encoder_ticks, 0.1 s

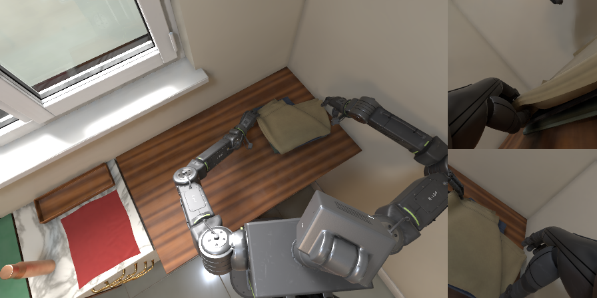R joints 87 66 -87 110 66 -60 39, 546 -269 200, 0 0 -100, 98 18 0, 79, tips 12 -6 104, 18 85 105, 3 85 105, -11 86 102, -23 84 88. L joints 55 26 -86 70 -83 -15 148, 648 4 44, 54 -45 -71, -55 45 -70, 0, tips 16 -41 101, 19 -54 107, 4 -47 105, -11 -42 102, -24 -44 92. Torso joints 702. Base. Camera 86 159 1068, 37 2 -93, -9 -99 -5
3038,2802,1057,3303,2801,1361,2497,79,12,-6,104,18,85,105,3,85,105,-11,86,102,-23,84,88,2672,2345,1073,2849,1106,1876,3731,0,16,-41,101,19,-54,107,4,-47,105,-11,-42,102,-24,-44,92,702,0,0,2048

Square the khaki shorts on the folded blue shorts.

3038,2802,1057,3304,2801,1361,2497,79,12,-6,105,18,85,105,3,85,105,-11,85,102,-23,85,88,2681,2356,1081,2873,1163,1889,3676,0,18,-64,85,16,-28,95,4,-38,101,-11,-43,102,-24,-44,92,702,0,0,2048
